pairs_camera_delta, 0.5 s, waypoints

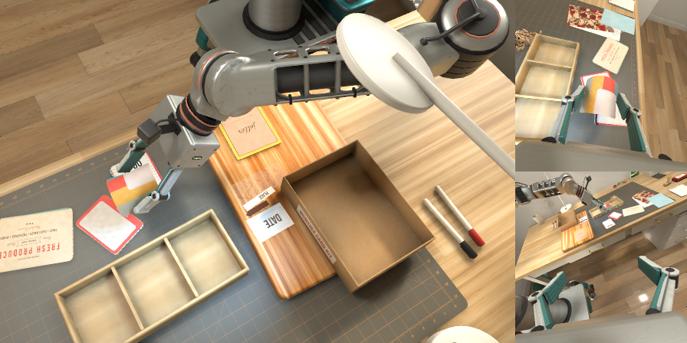R -348 -575 840, 30 93 20, -94 32 -10, 144. L -208 23 738, -64 56 52, -45 -83 33, 71. Camera 1532, 6 -47 -88

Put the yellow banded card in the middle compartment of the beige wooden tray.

R: position x=+0 y=+0 z=+0 grip=+1 | L: position x=+27 y=+108 z=-59 rotation rx=+5.2 ry=-6.9 rz=-0.9 grip=-1
